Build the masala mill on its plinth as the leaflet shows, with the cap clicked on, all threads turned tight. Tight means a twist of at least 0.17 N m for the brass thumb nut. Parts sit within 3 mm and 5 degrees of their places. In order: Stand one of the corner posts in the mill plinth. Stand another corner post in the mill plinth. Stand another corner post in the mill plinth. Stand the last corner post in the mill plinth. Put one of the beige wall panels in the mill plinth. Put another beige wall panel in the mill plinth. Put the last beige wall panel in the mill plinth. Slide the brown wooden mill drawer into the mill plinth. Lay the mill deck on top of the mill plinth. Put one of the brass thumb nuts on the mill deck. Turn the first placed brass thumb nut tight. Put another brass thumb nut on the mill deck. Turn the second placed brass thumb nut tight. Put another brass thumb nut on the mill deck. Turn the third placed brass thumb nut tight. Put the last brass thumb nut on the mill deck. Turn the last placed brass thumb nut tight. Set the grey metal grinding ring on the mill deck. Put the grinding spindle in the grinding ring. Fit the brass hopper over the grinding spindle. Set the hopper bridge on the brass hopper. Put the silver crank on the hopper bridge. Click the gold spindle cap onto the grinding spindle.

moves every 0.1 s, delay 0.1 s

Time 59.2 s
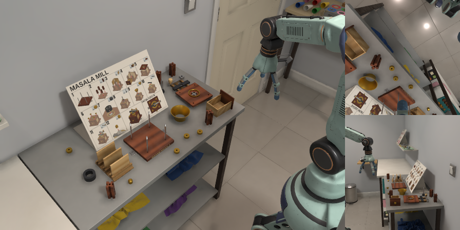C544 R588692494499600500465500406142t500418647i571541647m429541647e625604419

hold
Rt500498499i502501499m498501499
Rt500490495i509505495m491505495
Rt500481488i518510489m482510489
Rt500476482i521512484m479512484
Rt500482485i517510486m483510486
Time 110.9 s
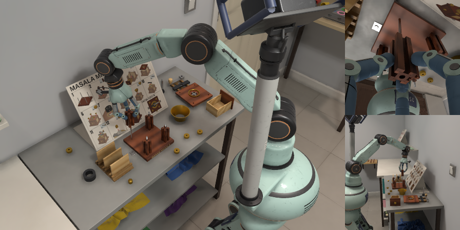C544 R459723483525597497569484570027t500480646i519511647m480511647e522630466

R499506500i494498498m506498498
R500504501
hold
Rt500502499m505499498
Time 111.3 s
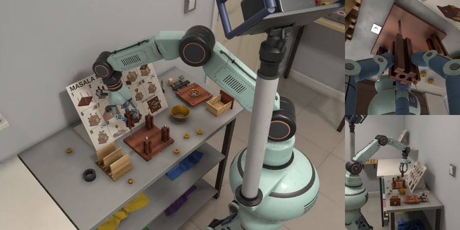C544 R459724483525597498569484570027t500480646i519511647m480511647e522631466

Rt500501500i495499498
R500501500m504499499
R502508500
R503516500
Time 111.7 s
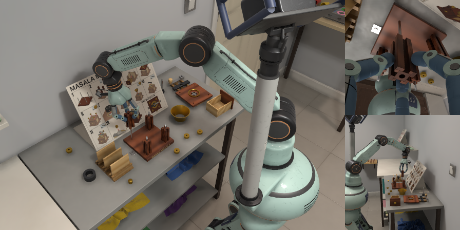C544 R459726483525597498569484570027t500480646i519511647m480511647e522632466

R502524500m504499498
R501529500
R500531500m505499498
R500530500
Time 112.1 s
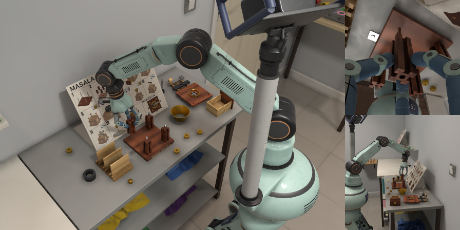C544 R460738483525597498569484570027t500480646i519511646m480511646e519636467

R500522500
R500515500
R500507500
hold
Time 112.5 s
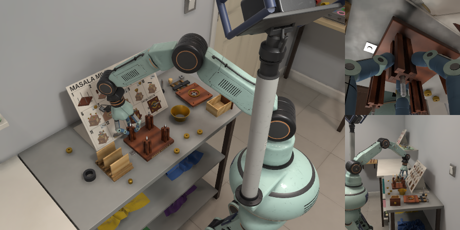C544 R460745483525597498569484570027t500480646i519511646m480511646e516639467

hold
R500501500
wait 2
Ri498499499m502499499
Rt500501500i500500501m501500500
Rt500498500i502501500m498501500
Rt500495500i504502500m496502500
Rt500490500i507504500m493504500
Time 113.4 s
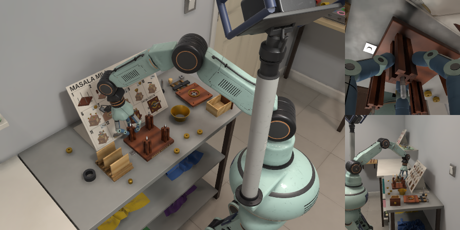C544 R460745483525597498569484570030t500479646i520512647m479512647e516639467

Ri506503500
Ri503502500m498502500
hold
hold
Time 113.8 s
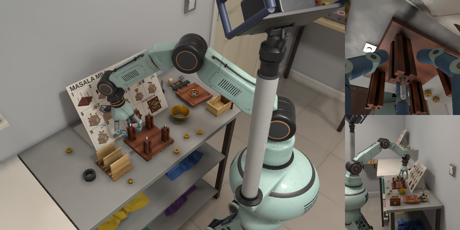C544 R460745483525597498569484570044t500470646i526515647m474516647e516639467

hold
R497487501
R494476499499498500500t500501500
R493476489497487502500t500504499i495497498m505497498
R493483478495476504500t500503500i498499500m503498500
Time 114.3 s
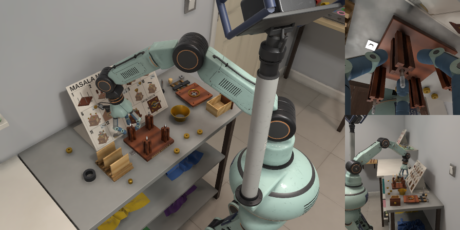C544 R458739483525597498567485573044t500470646i526515647m474515647e518637466

R494490470494469506500t500503499i496498499m504498499
R495495467493465506500t500500501i500500501m500500501
R496498467494464506500t500502499i497498499m503498499
R495499468494464506500t500499500i501500500m499500500
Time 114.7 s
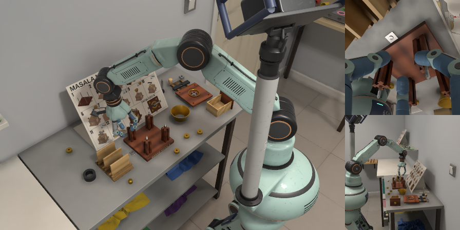C544 R455735470517599499525497597037t500473646i523513646m477513646e521630459

R496500467495463506500i501500500m499500500
R496500467496463506500t500499501i502501501m498501501
R496501467497464506500
R496501467498464506500
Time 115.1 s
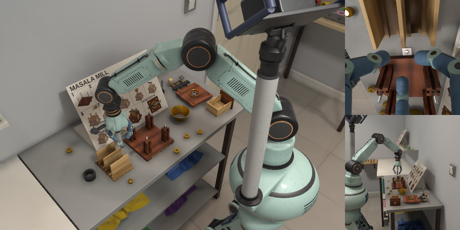C544 R453735455508600500471503596038t500473646i523513646m477513646e523627452

R497504470499466506500
R497506475499472505500
R498504486499484503500
R499501496500494501500
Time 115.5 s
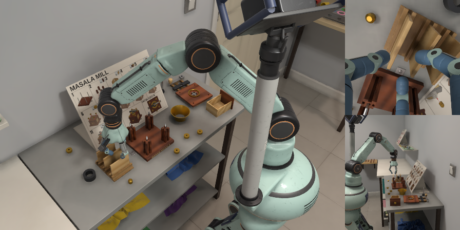C544 R452736443500600500431500573038t500473647i524513647m476514647e524625448

R500500500
hold
R500502500i499500500
R501509499499501499500t500504499i495497499m505497499
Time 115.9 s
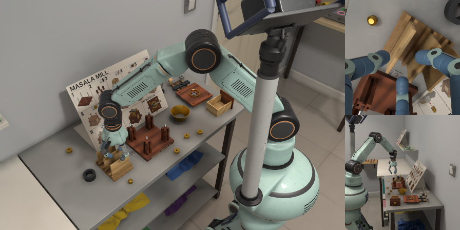C544 R452737443500600500430500571038t500473647i524513647m476514647e524625448

R501516499t500502500i498499500m502499500
R501520499500501500500t500503499i496498499m504498499
R501520499t500500501i501500500m500500501
R500512499
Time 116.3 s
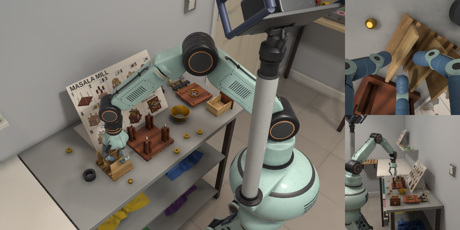C544 R452744443501600500431501572032t500476646i520512646m479512646e521629448

R500504500
hold
Rt500506500i496498501m505497500
Ri496498500
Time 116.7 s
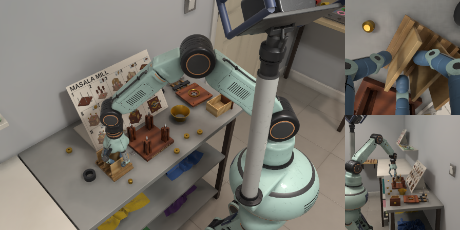C544 R452746443500600500431500572032t500476647i521512646m479512647e520629447

Rt500506499i496498500m506497499
Rt500506500i495497500m506497500
Rt500506500m505497500
Rt500505500i495498500m505497500
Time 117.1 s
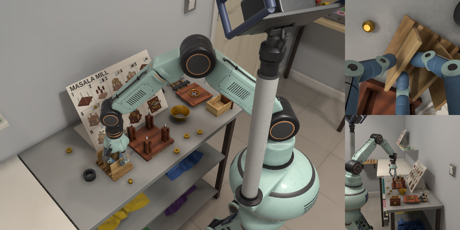C544 R452746443500600500431500572017t500485647i516509647m486508647e520629447

Rt500506500i495497500m505497500
Rt500506500i495497500m505497500
Rt500500499i495497499m501499499
R500501500i494497499
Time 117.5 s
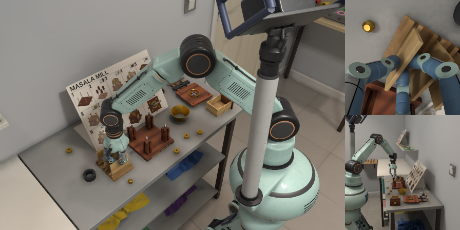C544 R452745443500600500431500572009t500488648i511507647m490507648e520629447

Ri494496499
Rt500505499i498498499m504497499
Rt500509497i496496497m508495497
Rm508495496
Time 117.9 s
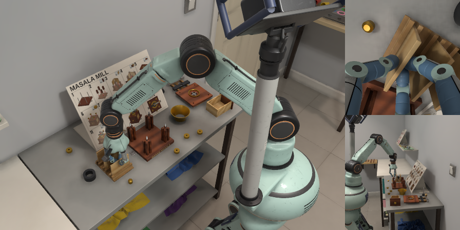C544 R452746443500600500431500572006t500488647i508506647m492506647e520629447

Ri496495496m506495496
Rm504494497
Rm503494498
Ri497495497
hold
R500498500
R500487500
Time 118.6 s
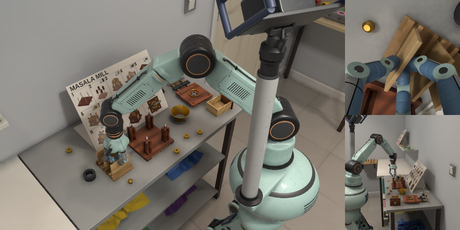C544 R452745443500600500431500572004t500488647i507506646m493506646e520629447

R500474501500503500500i498495498m502494497
R501462502499515500500
R502455504499529501500
R505453508499536501500
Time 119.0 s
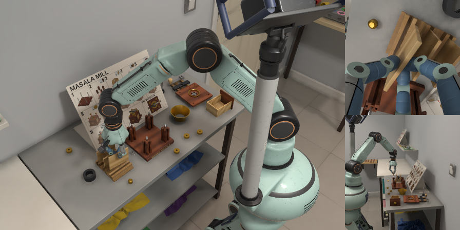C544 R452730444499600499448501586004t500488647i507506646m493506646e527622448

R509455514498537501500i499494499m502493498
R513461523498537500500
R517469531498538500500
R521483537498538500500
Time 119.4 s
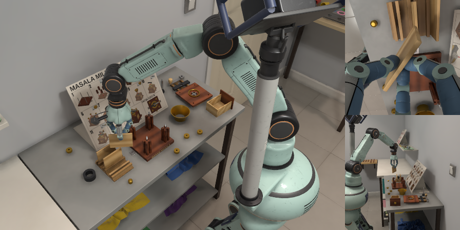C544 R458713453497600497503503600004t500487647i508505646m493505646e538613453

R523494540498537500500
R524504541498537500500
R522512538498536499500
R516520527498530499500
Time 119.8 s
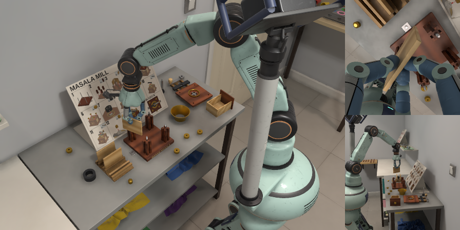C544 R468714470495600495556507583004t500487647i508505646m493505646e545609459

R508523515498522500500
R503515506499513500500
R501505502
hold
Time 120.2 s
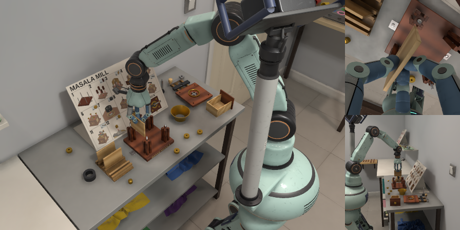C544 R470720474494600494572508569004t500487647i508505646m493505646e544610461

hold
R500503500
R500506500
R500507500501499499500
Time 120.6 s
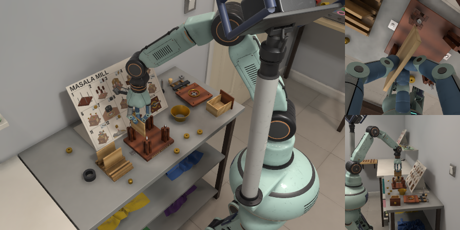C544 R470722474495600494572508569004t500487647i508505646m493505646e544610462

R500507501
R500507500500500500500
R500507500
R500507500
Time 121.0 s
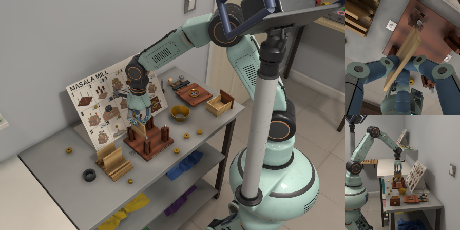C544 R470725475495600495572507569004t500487647i508505646m493505646e542612462

R500506500
R500504500
hold
hold
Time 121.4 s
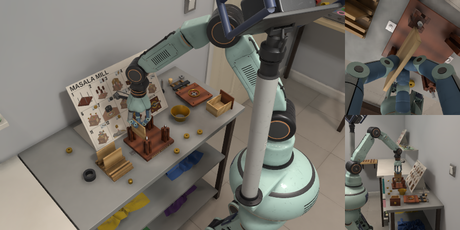C544 R470727475495600495572507569004t500487647i508505646m493505646e541612462

hold
R500506500
R500514500
R500522500
R500525500
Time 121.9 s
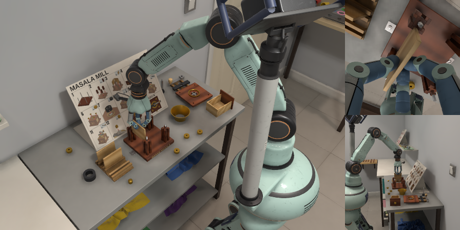C544 R470731475495600495572507569004t500487647i508505646m493505646e538614463

R500525500
R500524500
R500518500
R500511500i495497497m505496497
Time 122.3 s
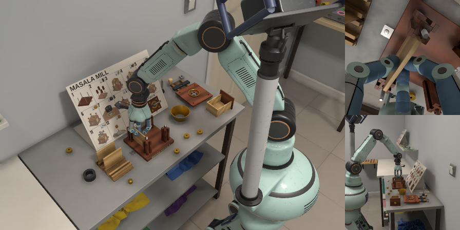C544 R470742475496600495572507569004t500487647i508505646m493505646e534619464

R501505500
hold
R500501500
hold
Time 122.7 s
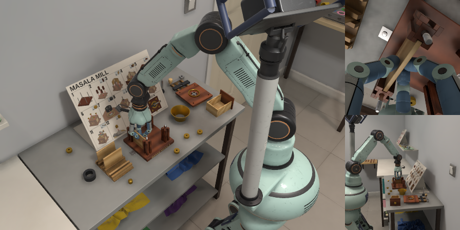C544 R470743475495600495572507569004t500488647i507506646m493506646e533619464

Rt500505498i497497498m504497498
Rt500502499i499499499m501499499
Rt500499500i501501500m499500500
Rt500497500i503501500m497501500
Rt500495500i505502500m495502500
Rt500492499i509504500m490504500
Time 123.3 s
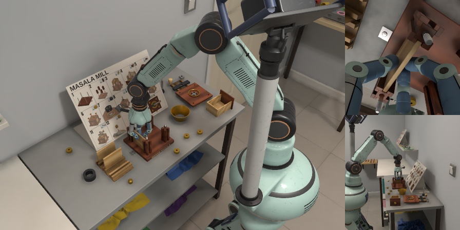C544 R470744475495600495572507569009t500485647i509507646m491507646e533619464

Rt500495499i507503500m492503500
Rt500499500i505502501
Rt500501500i502500501
hold
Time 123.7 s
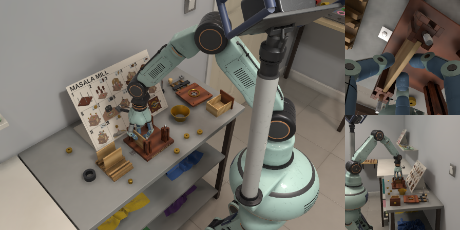C544 R470744475495600495572507569022t500481647i516510647m484510646e533619464

hold
R499487499500497500500t500494500i505503500m495503501
R496475496500491500500t500492500i507504500m493504501
R488478489502478500500
R480489483503465500500
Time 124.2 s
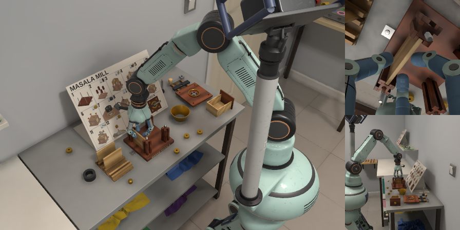C544 R469737473495600495564507576033t500475647i521512647m479513647e535617462

R476496479503460500500
R475498478502459500500
R476499478502459500500
R476500478502459500500
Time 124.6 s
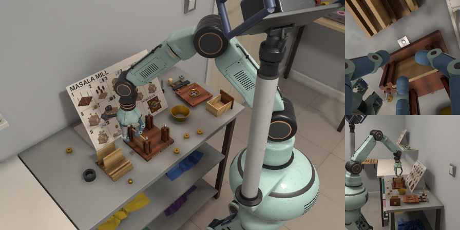C544 R458735464498600497509503600038t500473647i523514647m477514647e529621458

R476500478502459500500
R476501478501459500500
R478504480501461499500
R481507483501466499500
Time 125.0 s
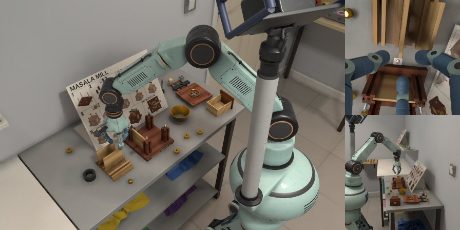C544 R448735455499600499450501586038t500473647i523514647m477514647e522628453

R488505490501480500500
hold
hold
R501500500500500500500
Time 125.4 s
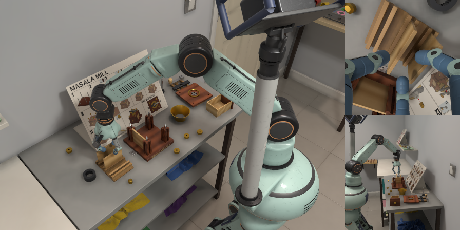C544 R444737451500600500430500571038t500473647i523514647m477514647e520630451

R500501500t500501499i499499499m502499499
R500508499t500504499i494497498m506496498
R500516499t500500501i499500500m501499500
R500520499499500500500t500502500i496498499m504498499
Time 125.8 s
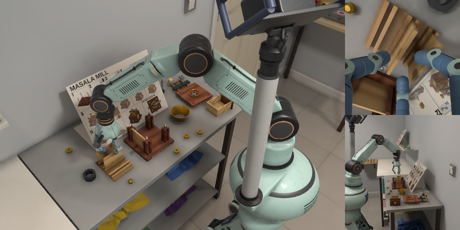C544 R444739451500600500430500571032t500475646i521512646m480512646e518632451

R499518500t500500501i501501501m498501501
R500511500
hold
hold
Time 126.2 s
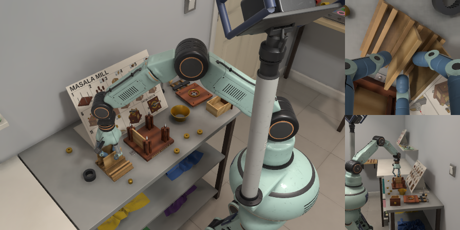C544 R444746451500600499430501571033t500475647i521512646m479512647e517634451

Rt500506500i496497500m505497500
Rm505497500
Rt500506500i496497500m505497500
R500501500t500506500i496497500m505497500
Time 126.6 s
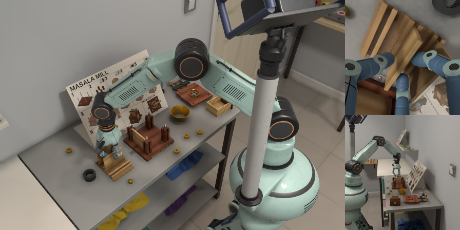C544 R444745451500600499430501571024t500481647i518510647m483510647e517634451

Rt500506500i496498500m505497500
R500500500t500506500i496498500m505497500
Rt500506500i495498500m505497500
Rt500506500i495497500m505497500
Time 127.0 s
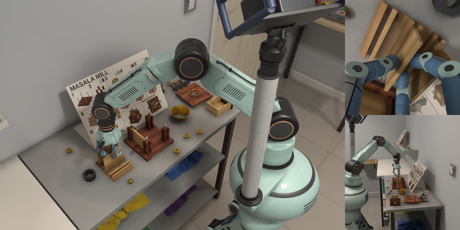C544 R444746451500600499430501571012t500487647i513508647m488507647e517634451

Rt500501499i495497500m501499499
Ri495496500
Ri494496499
Rt500505498i498498498m503497498
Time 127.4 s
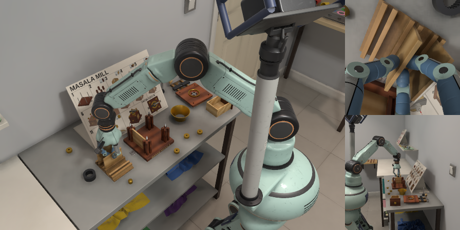C544 R444746451500600499430501571009t500487647i509506648m489507647e517634451

Rt500509497i495496496m508495497
Rt500509496m508495496
Ri495495497m506495497
Rt500507497i496494497m503495498
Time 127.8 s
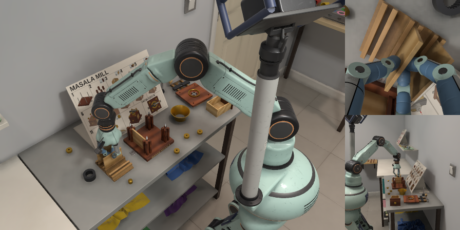C544 R444746451500600499430501571005t500489647i507507646m492507646e517634451

Rm503494498
hold
hold
R500485500
R501469501500497500500
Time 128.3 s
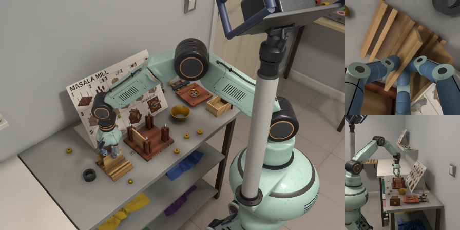C544 R444745451500600499430501571005t500488647i507506646m492506646e517633451

R503457503501486500500
R506451506501475499500
R513450513501470498500t500508496i498494497m502495498
R520455520500469498500
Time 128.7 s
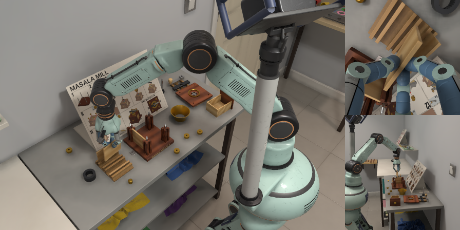C544 R446726453500600501414500551004t500488647i507506646m492506646e526623452

R528466528500469498500
R534476534500468498500i495495497m505496497
R537487536501469498500
R539494537501469497500
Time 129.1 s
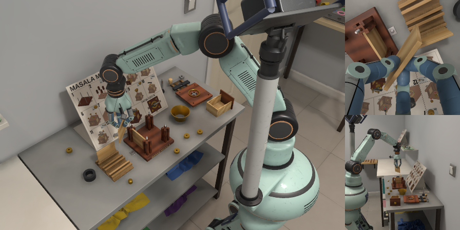C544 R459712466502600501400501506004t500488647i507506646m493506646e539613457

R540499538500468497500
R539503538500468497500
R539507538500469497500
R536512535500470497500
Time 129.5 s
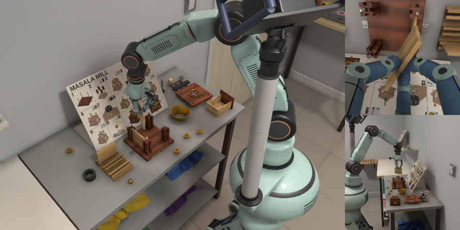C544 R476712482503600503409504460004t500488647i507506646m493506646e549607462

R527519527500474498500
R516522517500480498500
R507515507500490499500
R502506502501497499500
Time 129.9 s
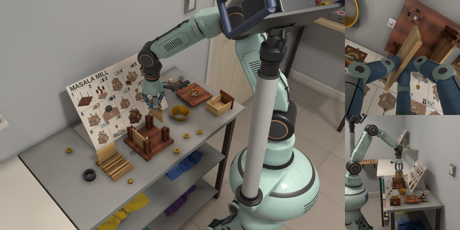C544 R486720493505600503428506431004t500488647i507506646m493506646e550608465

hold
R500499499500500500500
Rm504494497
hold
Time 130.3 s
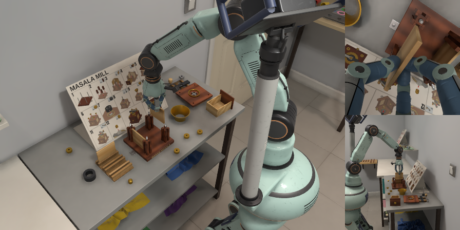C544 R487720493505600504429506430004t500488647i507506646m493506646e550608465

R500501500
R500503499501500501500m505496497
R500506498
R499507498501500501500
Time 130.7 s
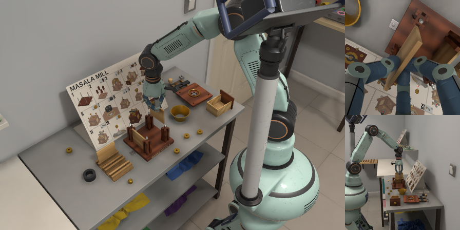C544 R487721492504600505428506430004t500488647i507506646m493506646e550608465

R499507498501501502500
R500507499501501501500
R501507500
R500507500
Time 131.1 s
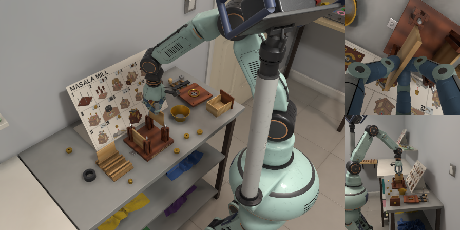C544 R486725492503600506428506431004t500488647i507506646m493506646e549608465

R500506500
R500504500
hold
hold
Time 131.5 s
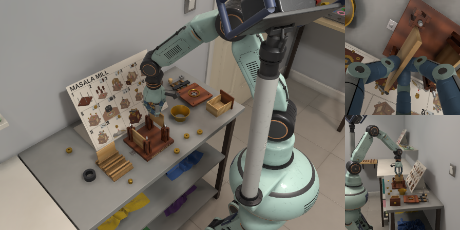C544 R487727492503600506428506431004t500488647i507506646m493506646e548609465

hold
R500507500
R500515500m504495497
R500521500
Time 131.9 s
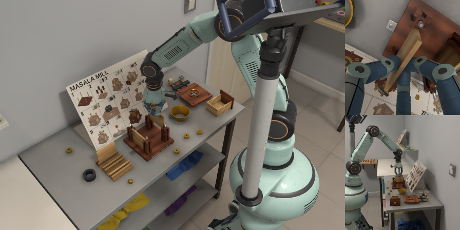C544 R487730492503600506428506431004t500488647i507506646m493506646e546610466

R500524500
R500526500
R500524500
R500518500
